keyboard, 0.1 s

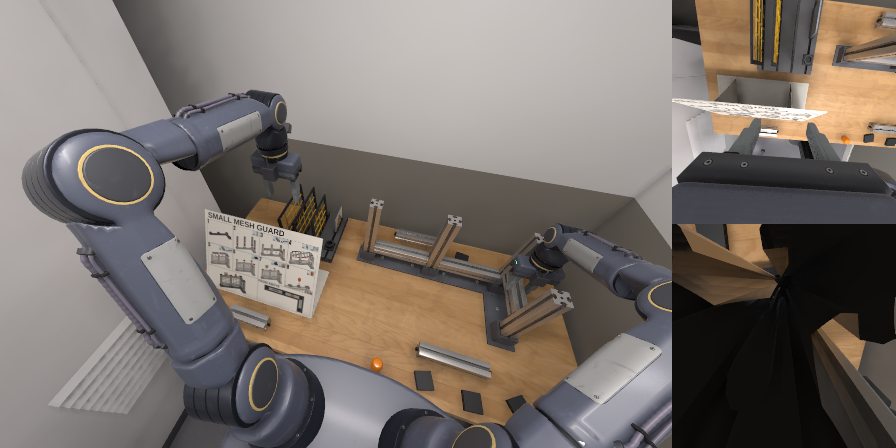R 565 697 346, -3 100 -9, 95 0 -30, 39. L -143 438 494, 0 100 0, 95 0 -30, 65. Base. Camera 839, 0 75 66, 100 0 0

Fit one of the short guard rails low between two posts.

R> f10 x39
